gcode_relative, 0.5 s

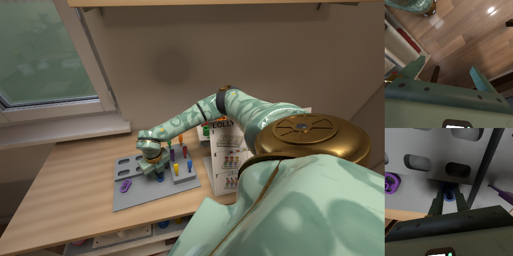R 420 -264 831, 1 0 -100, -25 -97 0, 28. L 323 430 799, 0 0 -100, 0 100 0, 110. Base. Head -54 43. Camera 102 -67 1416, 43 -60 -68, -81 -58 0

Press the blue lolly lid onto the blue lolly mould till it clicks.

T1 G91 G1 X-0.6 Y-0.4 Z0.4 A0.0 B0.0 C0.0 S0.0
